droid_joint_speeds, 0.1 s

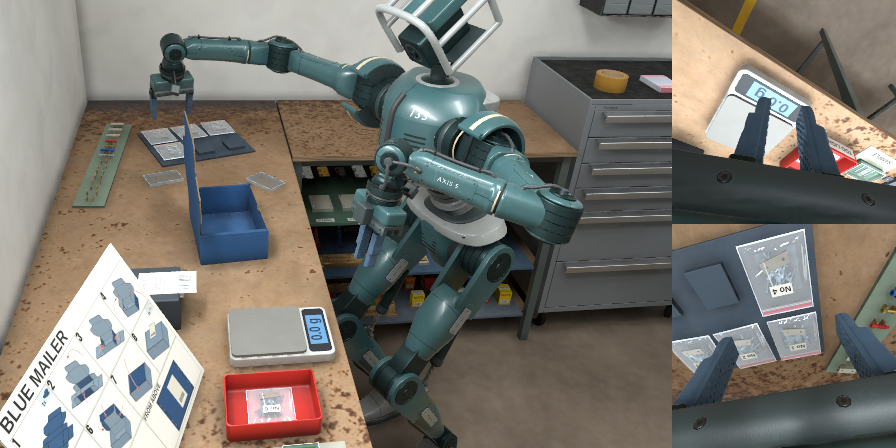R joints 101 72 -95 63 75 -95 82, 453 -636 142, -2 -27 -96, 100 -4 -1, 88. L joints 103 71 -88 123 93 -93 52, 403 289 172, 20 0 -98, 1 100 0, 24. Torso joints 315. Base. Camera 1105 1235 913, -48 -72 -50, -85 52 6

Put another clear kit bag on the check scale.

[0.00, 0.00, 0.00, 0.01, 0.00, 0.00, 0.00, 0.20, 0.00, 0.00, 0.00, 0.00, 0.00, 0.00, 0.00, 0.78, 0.000, 0.000, 0.000, 0.00]
